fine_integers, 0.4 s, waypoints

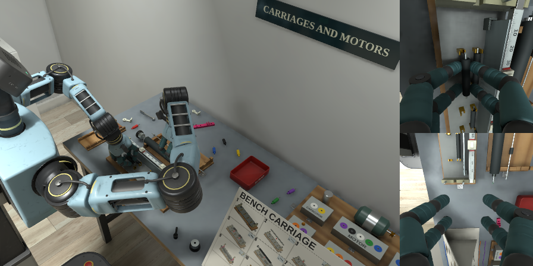R 443 -209 241, 0 0 -100, 100 -1 0, 44, tips 18 -30 131, 19 30 131, -19 30 131, -19 -30 131. L 395 21 76, 31 0 -95, 95 0 31, 8, tips 19 11 131, 19 -13 131, -19 -12 131, -19 12 131. Base. Camera -88 -815 1039, 54 52 -66, 70 -71 3
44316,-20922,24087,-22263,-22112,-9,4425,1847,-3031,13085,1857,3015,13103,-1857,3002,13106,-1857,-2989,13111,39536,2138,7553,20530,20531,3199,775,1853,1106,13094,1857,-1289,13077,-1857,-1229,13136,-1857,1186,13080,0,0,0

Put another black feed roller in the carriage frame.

44312,-20897,24094,-22266,-22116,-1,4497,1845,-3051,13088,1857,3028,13143,-1857,3029,13108,-1857,-3023,13116,39535,2117,6644,20575,20159,2799,0,1852,702,12978,1857,-613,12807,-1857,-503,12871,-1857,565,12850,3,1,1
